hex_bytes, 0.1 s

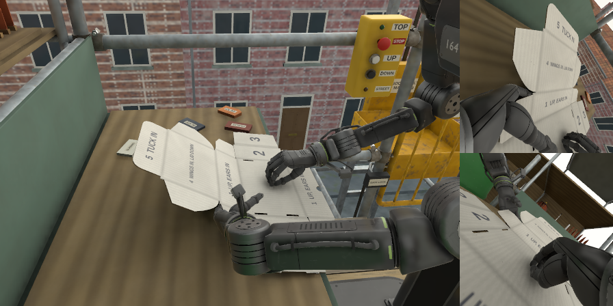R 126 528 654, -56 81 -13, -79 -58 -19, 0, tips 15 42 99, 18 52 105, 3 52 105, -11 54 102, -23 55 92. L 31 475 522, 42 19 89, 79 -56 -25, 79, tips 12 5 105, 17 -89 104, 3 -83 105, -10 -84 102, -24 -84 88. Base. Camera 559, 1 56 83, 100 -1 0

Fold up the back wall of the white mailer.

800800800800800800BA07F97D18088008008008008008008008008008008008007F88067F980080080011C800800800800800800800800800800800800800800800800800800
